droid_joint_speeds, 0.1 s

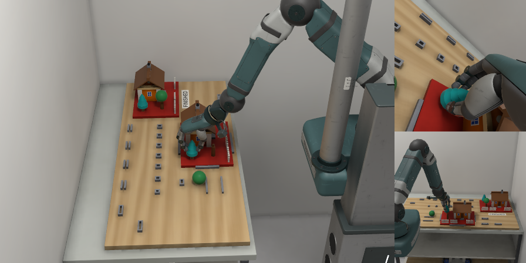R joints -68 43 115 -19 -8, 256 514 74, 10 3 -99, 27 96 6, 23, tips 14 28 125, 24 65 126, 7 67 126. Torso joints 687. Base. Camera -1079 539 1118, 81 -3 -59, -4 -100 -1

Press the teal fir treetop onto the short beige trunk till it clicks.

[0.00, 0.00, 0.00, 0.00, 0.00, 0.91, -0.011, -0.065, 0.014, 0.006, 0.025, 0.008, 0.002, 0.036, 0.015, 0.000, 0.000, 0.000, 0.00]
